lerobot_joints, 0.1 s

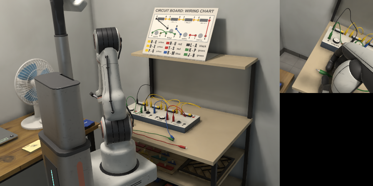R joints -66 7 140 -98 25 139, 311 421 747, -5 25 -97, 98 20 0, 8, tips 25 46 154, 25 88 156, 9 62 105, -14 57 94, -30 56 84. Torso joints 380. Camera -537 -967 1519, 56 75 -34, 79 -61 -5
{"j1.pos": -65.7, "j2.pos": 6.8, "j3.pos": 140.1, "j4.pos": -98.2, "j5.pos": 24.8, "j6.pos": 138.6, "grip.pos": 6, "thumb_x.pos": 24.8, "thumb_y.pos": 46.1, "thumb_z.pos": 154.2, "index_x.pos": 24.9, "index_y.pos": 87.8, "index_z.pos": 156.1, "middle_x.pos": 9.2, "middle_y.pos": 62.1, "middle_z.pos": 105.3, "ring_x.pos": -14.2, "ring_y.pos": 56.9, "ring_z.pos": 93.7, "little_x.pos": -30.0, "little_y.pos": 55.6, "little_z.pos": 84.3, "t1.pos": 379.9}

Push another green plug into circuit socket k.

{"j1.pos": -65.8, "j2.pos": 7.0, "j3.pos": 140.2, "j4.pos": -98.6, "j5.pos": 24.9, "j6.pos": 138.9, "grip.pos": 1, "thumb_x.pos": 23.8, "thumb_y.pos": 50.1, "thumb_z.pos": 154.2, "index_x.pos": 25.5, "index_y.pos": 83.1, "index_z.pos": 156.2, "middle_x.pos": 9.2, "middle_y.pos": 62.3, "middle_z.pos": 105.6, "ring_x.pos": -14.3, "ring_y.pos": 57.7, "ring_z.pos": 94.0, "little_x.pos": -30.0, "little_y.pos": 55.7, "little_z.pos": 83.8, "t1.pos": 379.7}
